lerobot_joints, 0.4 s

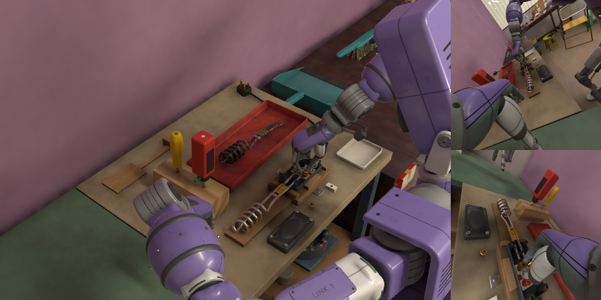R joints 153 46 -137 126 68 -28 43, 458 -93 903, -1 0 -100, 68 73 -1, 1, tips 11 36 123, 16 59 124, 7 45 62, -10 43 56. L joints 113 82 -74 102 122 -78 -58, 435 323 984, 1 0 -100, -23 97 0, 66, tips 15 8 124, 16 -102 125, 6 -43 74, -10 -40 66. Torso joints 372. Base. Camera -154 909 1926, 51 -57 -64, -74 -68 2
{"right_j1.pos": 153.0, "right_j2.pos": 46.0, "right_j3.pos": -136.7, "right_j4.pos": 126.0, "right_j5.pos": 68.4, "right_j6.pos": -28.1, "right_j7.pos": 43.2, "right_grip.pos": 1, "right_thumb_x.pos": 10.9, "right_thumb_y.pos": 36.4, "right_thumb_z.pos": 123.2, "right_index_x.pos": 16.3, "right_index_y.pos": 59.4, "right_index_z.pos": 124.3, "right_middle_x.pos": 6.9, "right_middle_y.pos": 44.6, "right_middle_z.pos": 62.3, "right_ring_x.pos": -10.0, "right_ring_y.pos": 42.9, "right_ring_z.pos": 55.6, "left_j1.pos": 113.2, "left_j2.pos": 82.2, "left_j3.pos": -73.9, "left_j4.pos": 102.1, "left_j5.pos": 121.9, "left_j6.pos": -78.1, "left_j7.pos": -58.2, "left_grip.pos": 69, "left_thumb_x.pos": 15.4, "left_thumb_y.pos": 8.2, "left_thumb_z.pos": 124.2, "left_index_x.pos": 15.6, "left_index_y.pos": -101.8, "left_index_z.pos": 125.1, "left_middle_x.pos": 6.1, "left_middle_y.pos": -43.5, "left_middle_z.pos": 74.0, "left_ring_x.pos": -10.1, "left_ring_y.pos": -40.3, "left_ring_z.pos": 65.9, "t1.pos": 372.2, "forward.pos": 0.0, "left.pos": 0.0, "turn_left.pos": 0.0}

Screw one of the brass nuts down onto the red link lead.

{"right_j1.pos": 151.0, "right_j2.pos": 47.2, "right_j3.pos": -134.1, "right_j4.pos": 127.4, "right_j5.pos": 62.8, "right_j6.pos": -31.6, "right_j7.pos": 50.7, "right_grip.pos": 0, "right_thumb_x.pos": 17.5, "right_thumb_y.pos": 46.1, "right_thumb_z.pos": 120.1, "right_index_x.pos": 16.3, "right_index_y.pos": 55.2, "right_index_z.pos": 122.2, "right_middle_x.pos": 6.9, "right_middle_y.pos": 44.7, "right_middle_z.pos": 62.3, "right_ring_x.pos": -10.0, "right_ring_y.pos": 42.5, "right_ring_z.pos": 56.2, "left_j1.pos": 113.3, "left_j2.pos": 82.2, "left_j3.pos": -73.9, "left_j4.pos": 102.0, "left_j5.pos": 121.8, "left_j6.pos": -78.2, "left_j7.pos": -58.2, "left_grip.pos": 68, "left_thumb_x.pos": 15.4, "left_thumb_y.pos": 8.0, "left_thumb_z.pos": 124.3, "left_index_x.pos": 15.7, "left_index_y.pos": -101.6, "left_index_z.pos": 125.0, "left_middle_x.pos": 6.1, "left_middle_y.pos": -43.7, "left_middle_z.pos": 73.8, "left_ring_x.pos": -10.1, "left_ring_y.pos": -40.3, "left_ring_z.pos": 66.0, "t1.pos": 372.3, "forward.pos": 0.0, "left.pos": 0.0, "turn_left.pos": 0.0}
